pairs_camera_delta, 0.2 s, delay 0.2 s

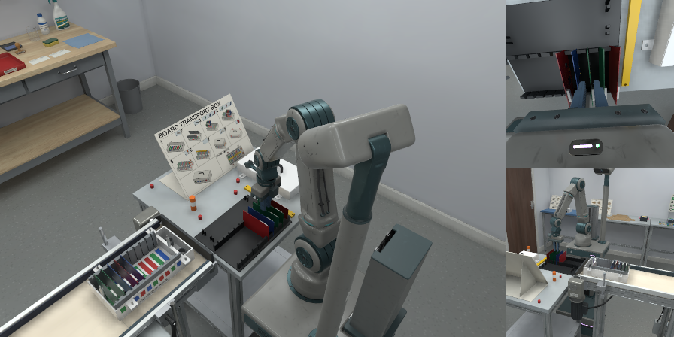R 47 135 1365, 0 76 65, 66 -49 57, 15. Base. Camera 1090, -1 -76 -65

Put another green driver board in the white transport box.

position x=+0 y=+21 z=+18 rotation rx=-0.4 ry=+0.3 rz=-0.3 | base forward=+0 left=+0 turn_left=+0.0
